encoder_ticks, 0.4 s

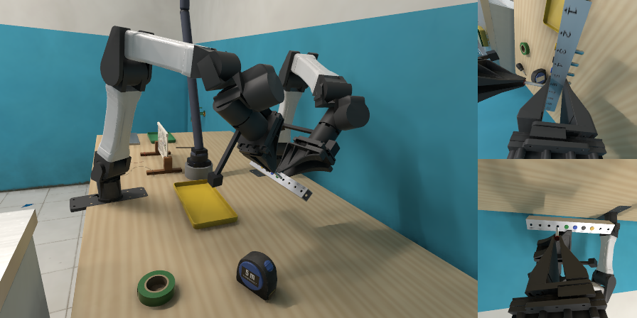R joints 29 19 79 54 44 -66, 401 -4 177, -6 79 -62, -96 -21 -16, 9. L joints 19 13 95 51 53 31, 368 65 147, 8 -66 -75, -5 74 -67, 25. Camera 828 -361 384, -80 51 -33, 51 85 8
2377,2260,2949,2668,2549,1299,9,2268,2198,3126,2625,2654,2400,25

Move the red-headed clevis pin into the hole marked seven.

2385,2258,2963,2646,2552,1311,6,2268,2198,3126,2625,2654,2400,15
